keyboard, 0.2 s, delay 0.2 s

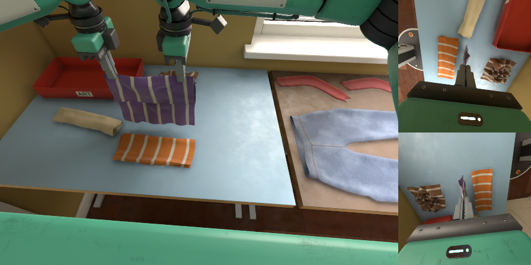R -47 329 423, 0 100 0, -7 0 -100, 2. L -236 328 434, 0 100 0, 7 0 100, 2. Base. Head 4 54. Camera 573, 0 81 58, 100 0 0

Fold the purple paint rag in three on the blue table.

R> f13 w4 L> f13 w4
